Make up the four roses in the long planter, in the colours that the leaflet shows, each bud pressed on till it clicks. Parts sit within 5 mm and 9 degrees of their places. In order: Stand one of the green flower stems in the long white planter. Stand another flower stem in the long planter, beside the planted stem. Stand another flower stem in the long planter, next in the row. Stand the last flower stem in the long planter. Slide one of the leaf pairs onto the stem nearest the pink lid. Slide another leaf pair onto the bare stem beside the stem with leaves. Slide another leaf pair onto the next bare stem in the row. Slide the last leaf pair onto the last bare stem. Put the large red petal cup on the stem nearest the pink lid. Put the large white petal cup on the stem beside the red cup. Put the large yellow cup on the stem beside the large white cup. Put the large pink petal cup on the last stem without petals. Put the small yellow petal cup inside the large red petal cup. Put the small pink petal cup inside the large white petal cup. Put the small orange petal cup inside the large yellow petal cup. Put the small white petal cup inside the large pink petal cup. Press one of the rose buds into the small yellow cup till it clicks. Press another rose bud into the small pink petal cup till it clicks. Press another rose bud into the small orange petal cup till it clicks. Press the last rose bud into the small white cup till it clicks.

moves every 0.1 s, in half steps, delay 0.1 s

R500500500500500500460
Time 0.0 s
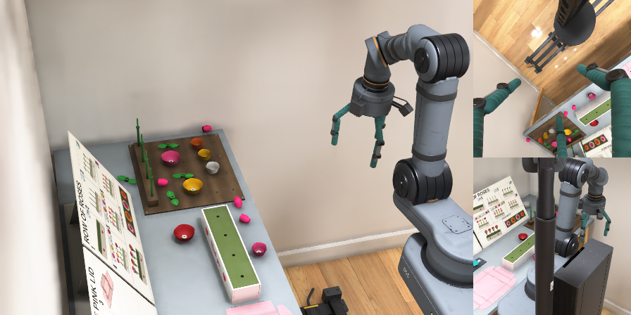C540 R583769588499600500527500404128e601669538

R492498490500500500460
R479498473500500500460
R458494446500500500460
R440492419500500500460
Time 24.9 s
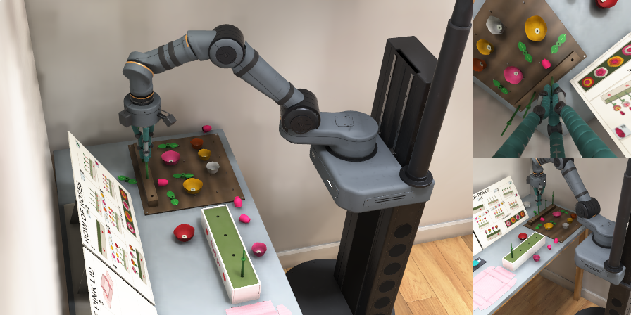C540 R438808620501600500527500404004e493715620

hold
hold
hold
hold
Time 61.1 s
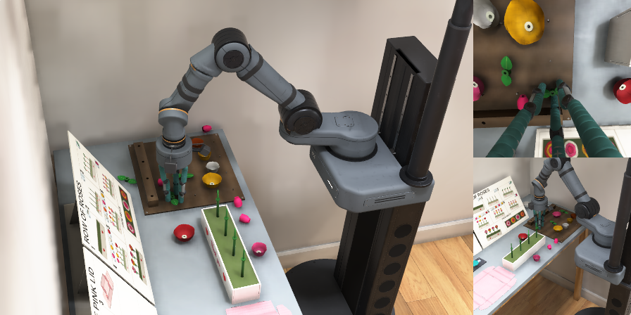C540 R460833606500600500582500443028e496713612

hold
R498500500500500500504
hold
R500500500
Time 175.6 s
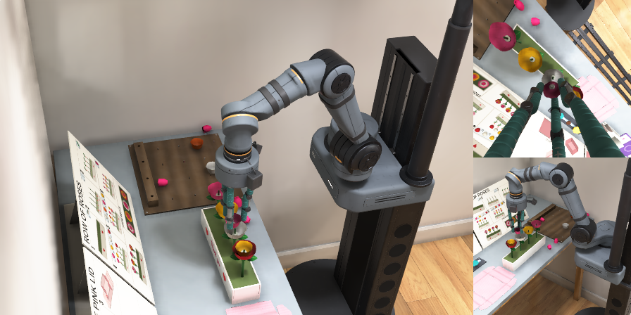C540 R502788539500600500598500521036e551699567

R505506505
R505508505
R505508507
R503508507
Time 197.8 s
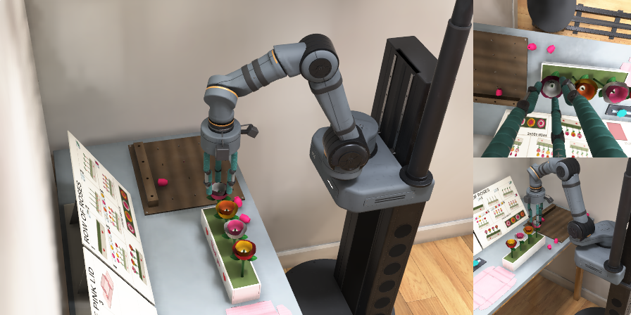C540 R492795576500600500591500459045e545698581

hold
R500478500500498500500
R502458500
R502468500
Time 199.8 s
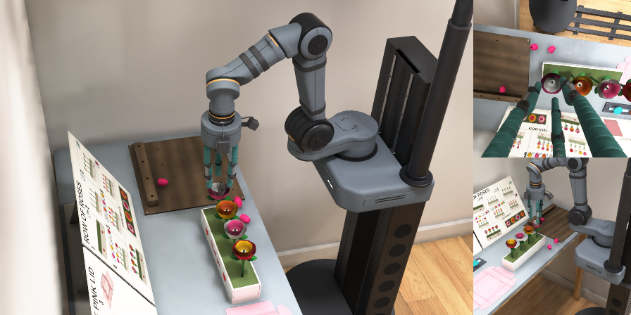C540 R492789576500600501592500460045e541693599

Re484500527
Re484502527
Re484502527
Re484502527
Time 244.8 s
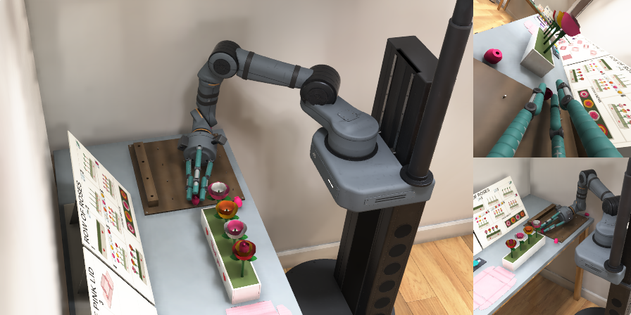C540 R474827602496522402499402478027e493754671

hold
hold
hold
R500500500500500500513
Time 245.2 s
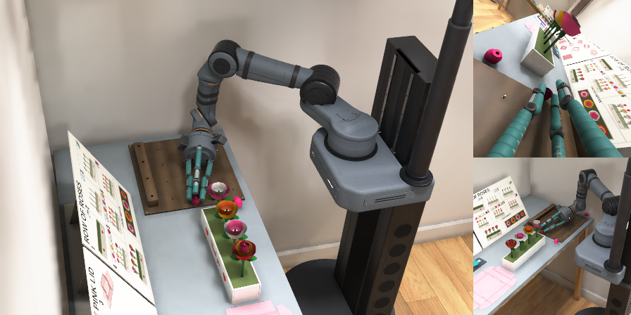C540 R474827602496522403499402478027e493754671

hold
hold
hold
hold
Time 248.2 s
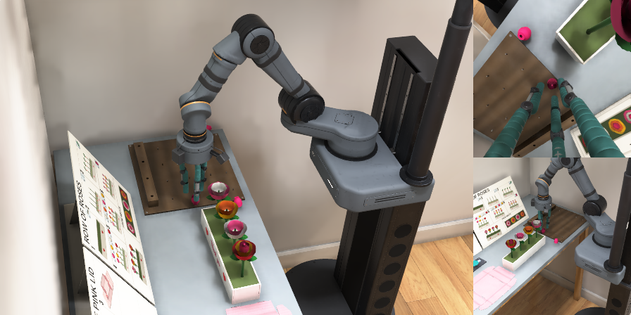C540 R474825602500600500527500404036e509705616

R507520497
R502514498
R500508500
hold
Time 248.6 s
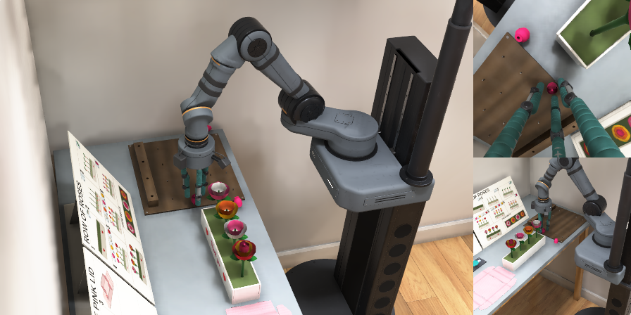C540 R475828601500600500527500404036e507707615

hold
R500500500500500500483
hold
hold
hold
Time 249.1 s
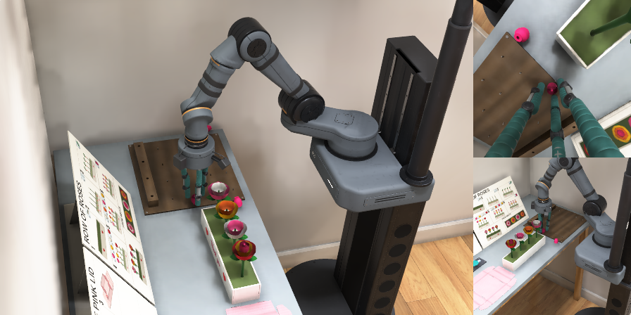C540 R475828601500600500527500404027e507707615

hold
R500500500500500500494
hold
hold
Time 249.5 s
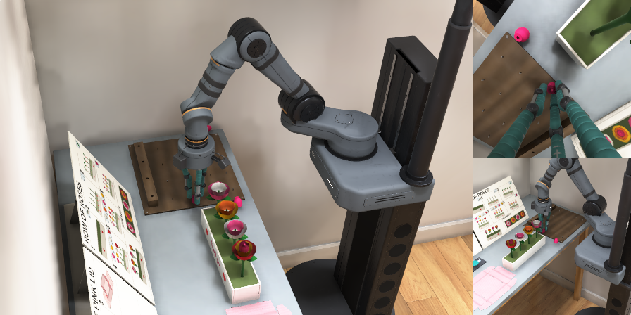C540 R475828601500600500527500404022e507707615

R500478500
R500454500
R500430500
R500416500
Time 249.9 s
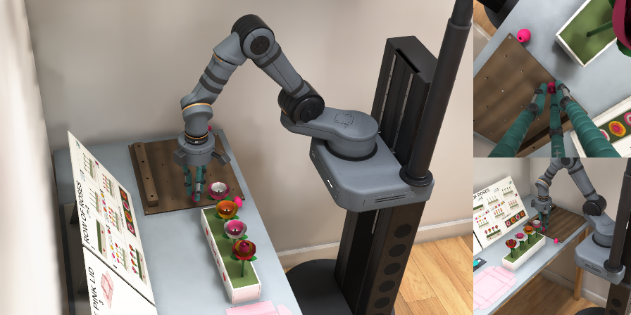C540 R475821601500600500527500404022e513702617

R500406498
R501406496
R504408489
R511410476
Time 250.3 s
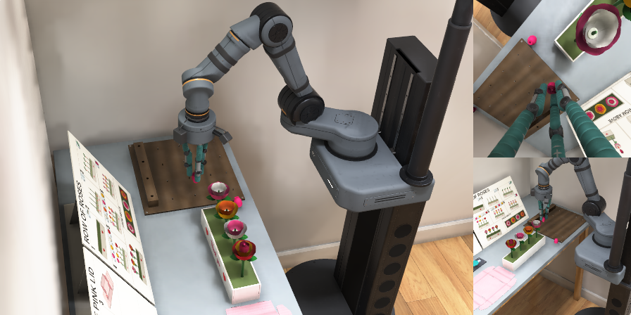C540 R475801601499600499527500404022e523697621

R518418457
R526428438
R536448418
R544466399
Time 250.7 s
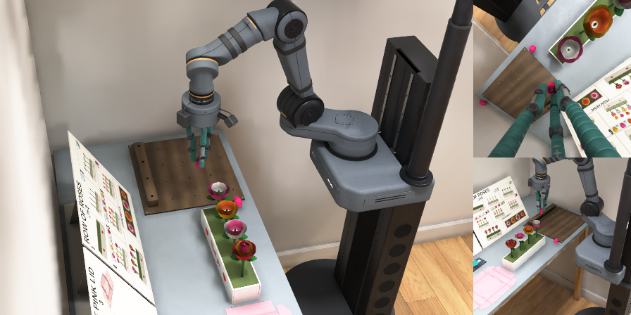C540 R480784590499600500527500404022e530694617

R548486390
R547500385
R549510388
R548512390
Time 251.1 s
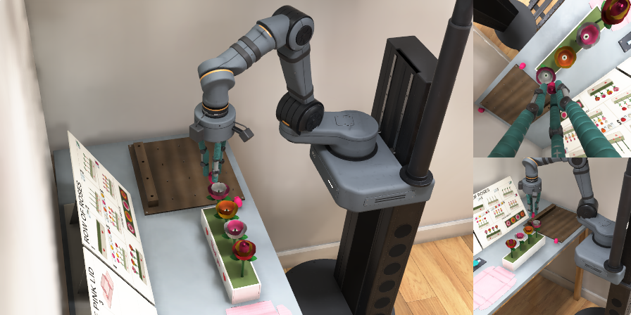C540 R490782567500600501527501404022e532695604

R544510399
R539510412
R529512435e498510463
R520514457
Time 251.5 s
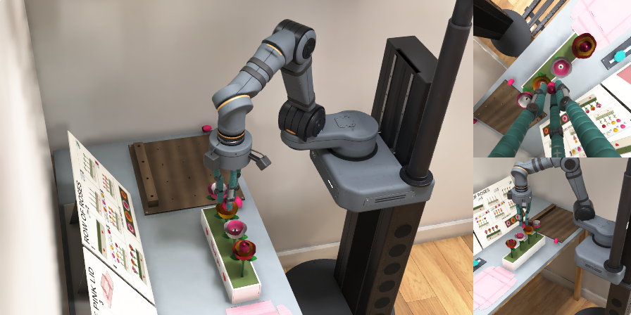C540 R500784546500600501527501404022e532697592

R508514481
R504514493
R500510498
hold
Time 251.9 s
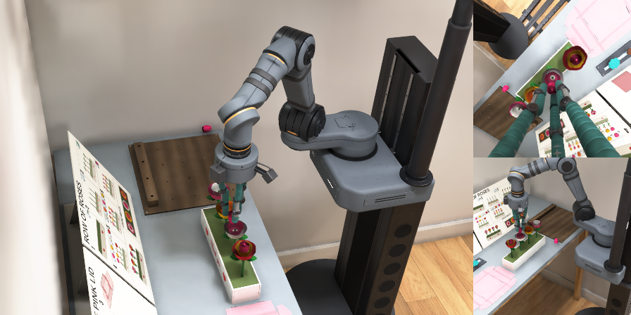C540 R502787542501600500527500404022e531697590

hold
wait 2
R502502500
R504506499
R507508495
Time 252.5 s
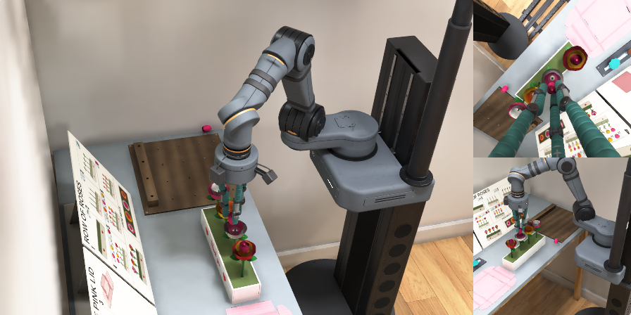C540 R502788542500600500527500404022e532697590

R507508495
R507508495
R505510497
R502510498
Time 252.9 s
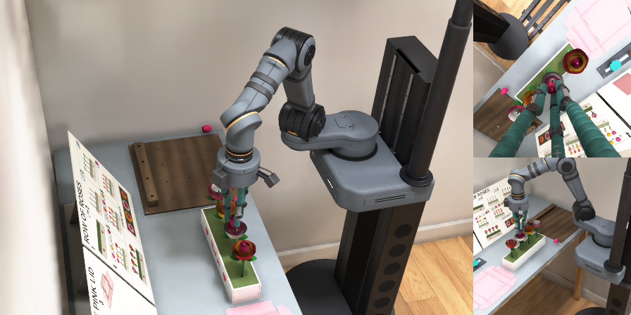C540 R503790541500600500527500404022e532698589

R500512500
R500512500
R500512500
R500508500
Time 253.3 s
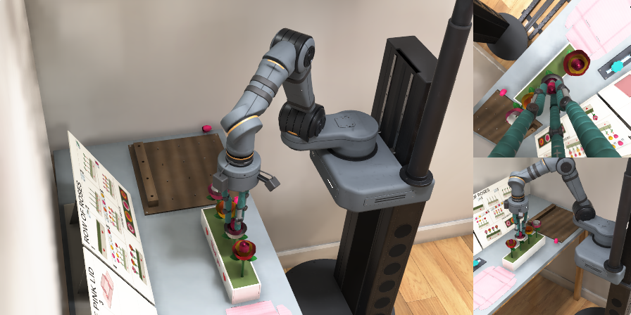C540 R503792541500600500527500404022e531698588

hold
hold
hold
R500502500
R500504500
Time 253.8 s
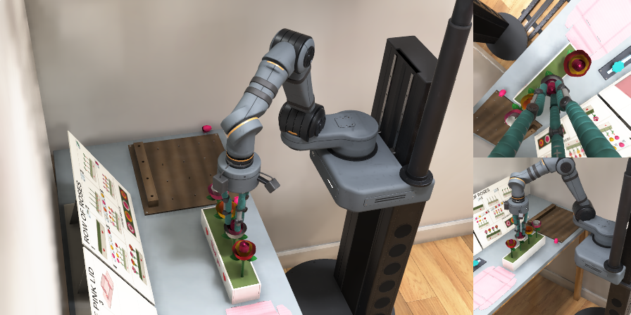C540 R503793541500600500527500404022e531698588

R500506500
hold
R500510500
R500512500
R500514502
R500516502
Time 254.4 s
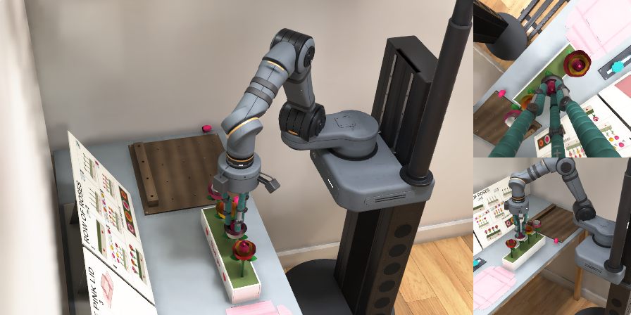C540 R503793541500600500527500404022e531698588

R498500498500500500500
R498500500
hold
hold
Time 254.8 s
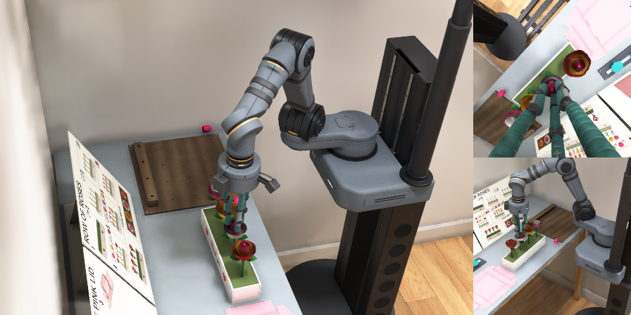C540 R503793541500600500527500404022e531698588

hold
R500500500
R500500500502500500510
R500500500502500500509
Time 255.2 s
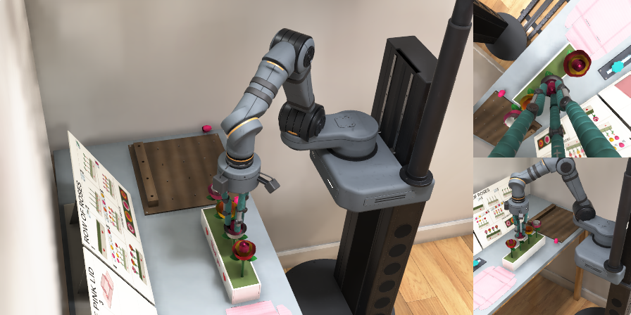C540 R503793541500600500527500404024e531698588

R500500500
hold
hold
hold
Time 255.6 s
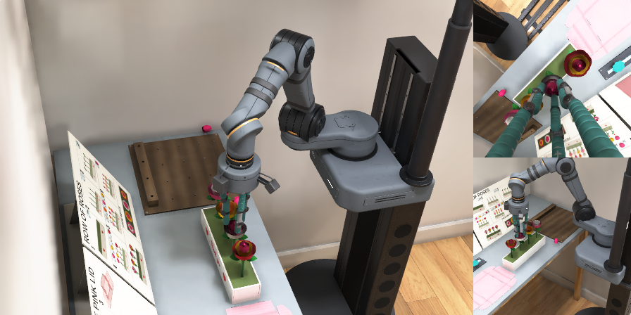C540 R503793541500600500527500404031e531698588

hold
R500480500
R500460508500500500509
R504458540502492502500
R508468575501484504500
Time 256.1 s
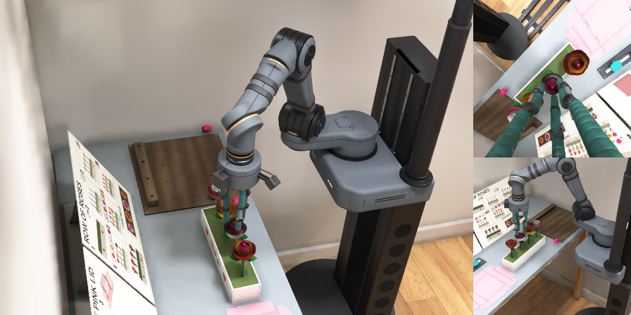C540 R503788543500600500528500404035e533696592

R511486603503478505500
R511500617505476505500
R511508621505474505500
R511512621505474505500
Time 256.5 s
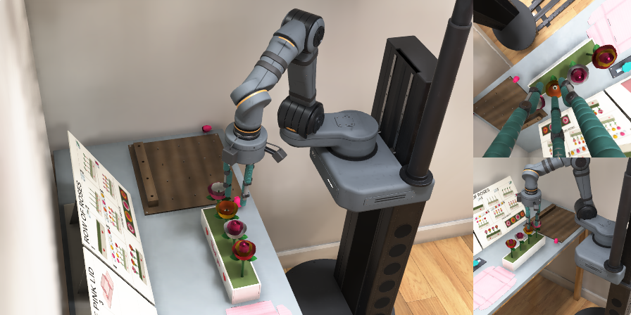C540 R506786568494600501546504411040e541692613

R513524619505474505500
R513540611505476505500
R509556590505480503500e507500555
R506568567506486501500e485498530
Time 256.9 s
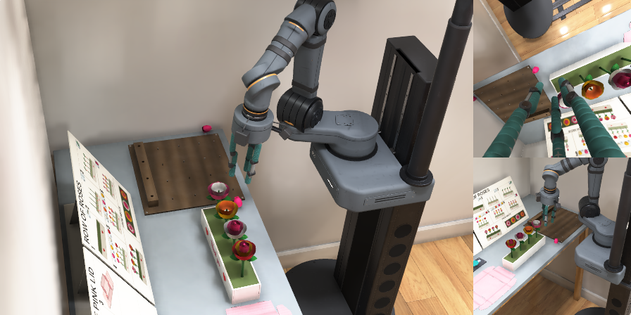C540 R508794591489599502560509421040e548692630

R504576548504490501500e475500503
R503578531500494500500e471504483
R504578519500496500500e464510470
R502576511e461518463
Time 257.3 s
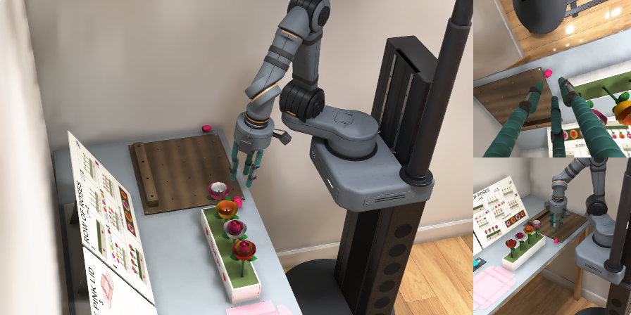C540 R509811599488599504565511424040e541693627

R503564505e468522467
R502546500e478522477
R500530498
R500520498
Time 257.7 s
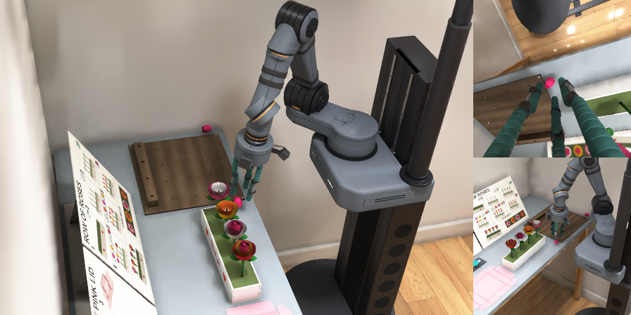C540 R509822600488599504564511424040e535698620

R500510498498498500500
hold
hold
hold
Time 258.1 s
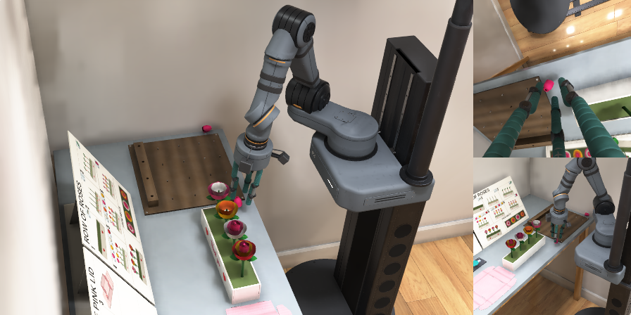C540 R509824600488599503565510425040e534698620

hold
R500514502
R499528504
R497534503
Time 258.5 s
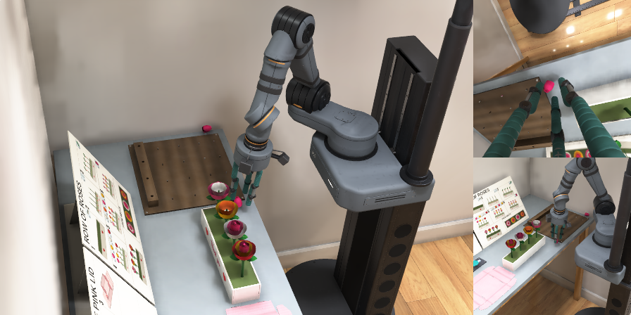C540 R509826600488599503565510425040e533700618

R496530501e500532498
R496524499e502530502
R502518502e500516500
R498510500e498508500
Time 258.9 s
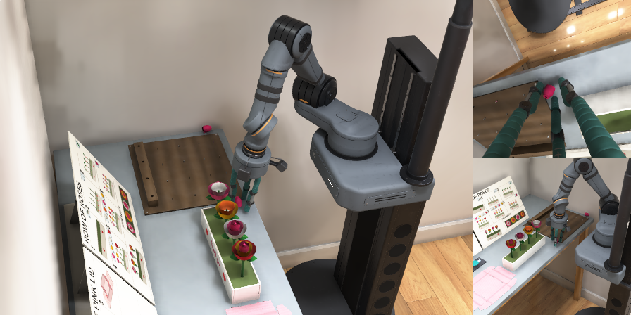C540 R508832600488599504565510425040e532705617

Re498504500
hold
R502500500500500502485
hold
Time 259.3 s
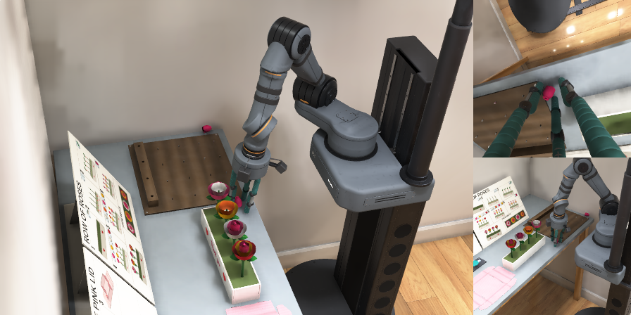C540 R508832600488599503565511425040e532706617

R500500500500500500500
hold
hold
hold
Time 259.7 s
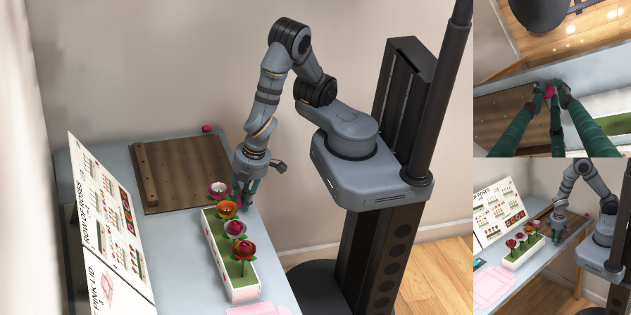C540 R508832600488599503565511425027e532706617

hold
hold
R496480501
R489460506498502500500
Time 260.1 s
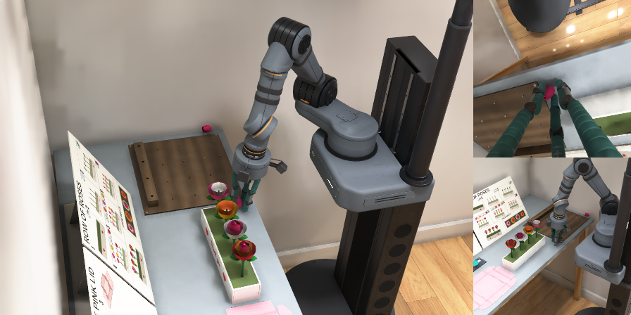C540 R508831600488599503565511425027e533704618

R461460518494506499500e499476545
R430468532489510496500e476490552
R405476543483514494500e461498559
R396484545477518493500e453512564
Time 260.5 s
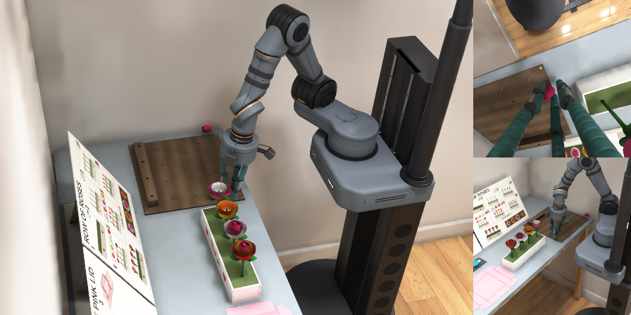C540 R494823606490599496559502420027e529701629

R408492537468524489500e452526569
R423494526457532489500e452532571
R440498512452536487500e462538574
R454500502450538487500
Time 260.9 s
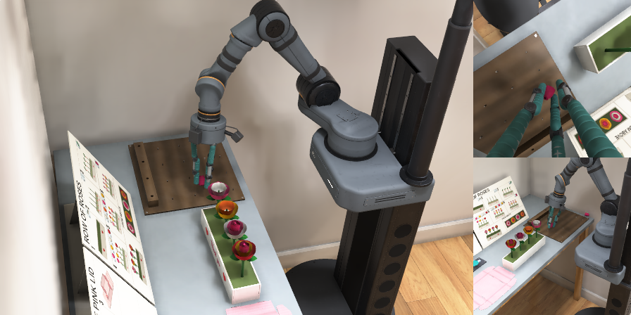C540 R477822612496595469539473412027e518708644

R466500497450538487500
R468500495449538489500
R468502495448538487500
R470502496448538487500
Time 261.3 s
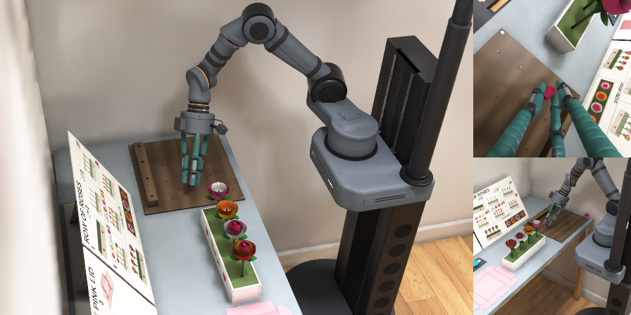C540 R469822612492578438510439422027e512719657

R472504496452536487500
R478508495459532489500
R484518497471522492500
R493528496483512494500
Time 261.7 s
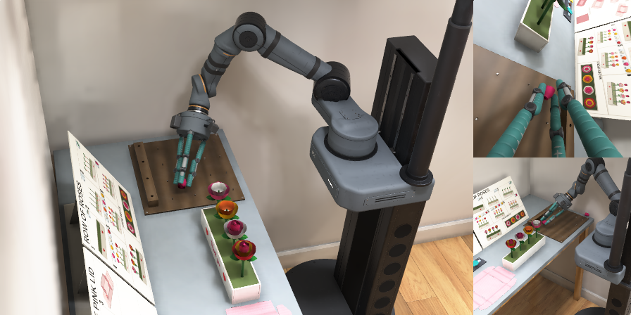C540 R463824612480558421489418443027e508731666

R499528496
R503520497498502500500
R504510499
hold
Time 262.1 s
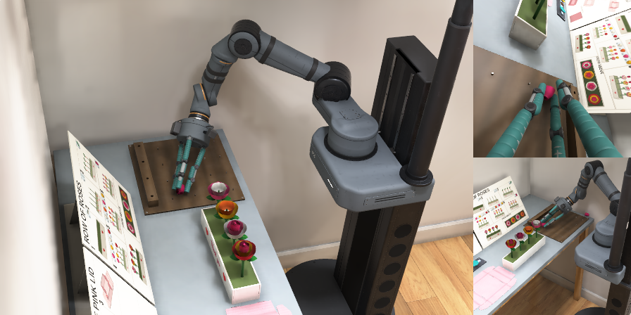C540 R463828611479555419487417446027e506736667

hold
hold
R500502500
R500506500
R500508500
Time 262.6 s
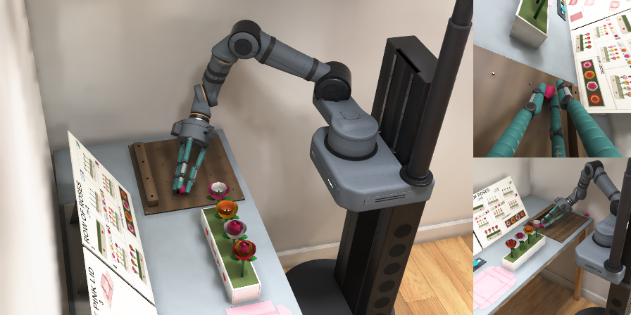C540 R463829611479555419486417446027e506736667

R500508500
R500508500
R500510500
R500500500
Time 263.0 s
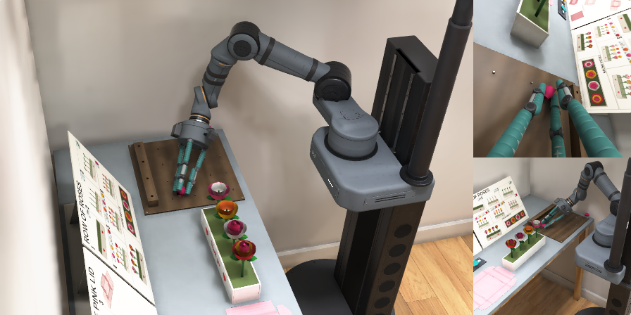C540 R463830611479555419487416447027e505737667

hold
hold
hold
hold
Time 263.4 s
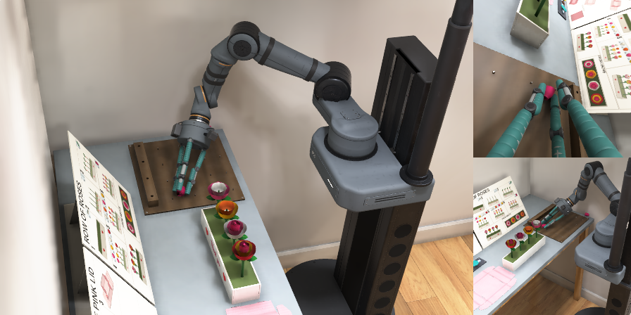C540 R463830611479555419487417446027e506737667

hold
R500500500500500500510
hold
hold
hold
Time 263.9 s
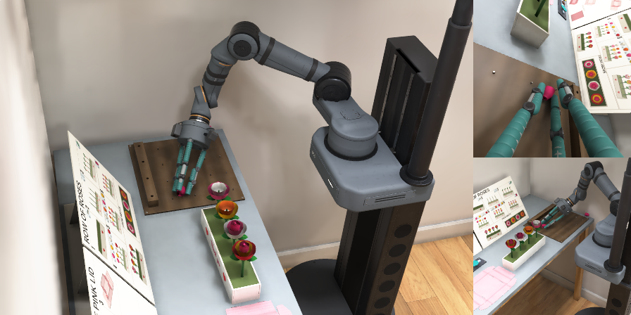C540 R463830611479555419487417446037e506737667

hold
hold
R498480500
R498462498504500499500
R499460494524498493500
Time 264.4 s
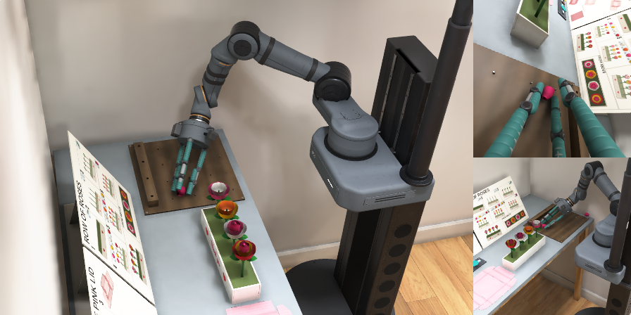C540 R463827611479556420486417446037e507733667

R501470488546498487500
R497488485563500483500
R495502487569500482500
R490506488567500484500
